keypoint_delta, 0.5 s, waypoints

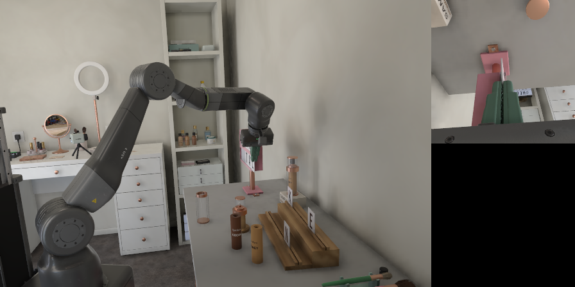R 132 279 1144, -6 89 45, -99 0 -14, 1. Base. Camera 457, -1 19 98, 100 5 0

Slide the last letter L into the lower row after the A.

R497500515497500499506500501 B500500500
